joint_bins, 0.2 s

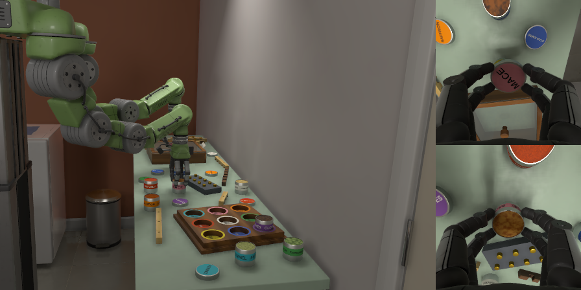R joints -49 31 30 42 133 130 85, 450 224 47, 0 0 -100, -12 99 0, 40, tips 19 -28 147, 18 28 147, -18 29 147, -18 -29 147. L joints 41 11 70 32 59 -146 11, 463 525 130, 0 0 -100, -99 12 0, 43, tips 18 29 146, 18 -29 147, -18 -30 146, -18 30 146. Torso joints 722. Base. Camera 244 -1271 515, 23 95 -21, 97 -22 4

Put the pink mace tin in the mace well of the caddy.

128 128 128 128 128 128 128 46 128 131 127 128 123 126 128 123 127 128 133 127 128 128 128 128 128 128 128 56 128 128 128 128 128 128 128 128 128 128 128 128 128 128 128 128
